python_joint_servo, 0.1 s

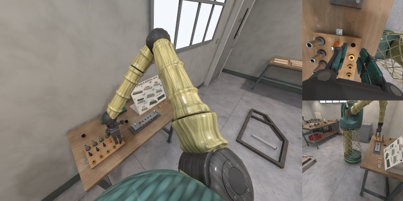R joints 121 27 32 125 -88 -40 1, 567 -126 917, 0 2 -100, -99 13 0, 37. Torso joints 750. Base. Camera 114 -56 1608, 57 -51 -64, -66 -75 0
arm.servo_j([2.104, 0.463, 0.562, 2.183, -1.531, -0.695, 0.013])
arm.gripper.move(0.037)
torso.move(0.750)
base.move(0.000, 0.000, 0.000)

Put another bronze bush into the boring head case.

arm.servo_j([2.048, 0.389, 0.578, 2.155, -1.572, -0.680, -0.051])
